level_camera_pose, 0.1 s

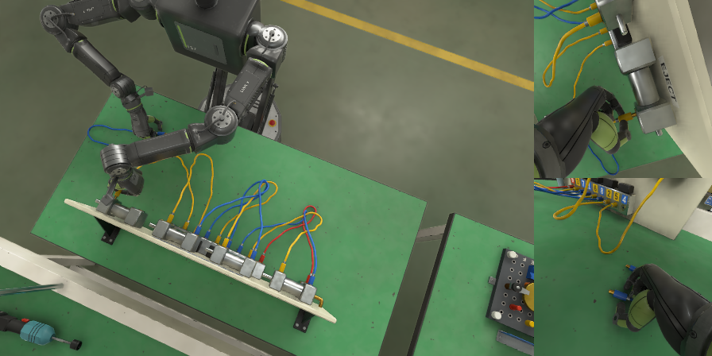R -413 1263 481, 43 90 -4, -8 0 -100, 15, tips 17 26 106, 17 68 107, 7 43 74, -10 40 66, -22 39 59. L -469 1067 220, -73 68 -3, -67 -72 18, 1, tips 17 -34 106, 19 -57 108, 7 -45 62, -10 -43 56, -22 -42 51. Base. Camera 2110, 0 97 24, 100 0 0
R397816370543590496492500400015t500500500i500500500m500500500r500500500l500500500 L383767305427568497433428518001t500500500i500500500m500500500r500500500l500500500 B500500500

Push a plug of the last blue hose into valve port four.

Rt500499500i500501500l501500500 L382767304427568497433428518000t502488494i502511494m500501501
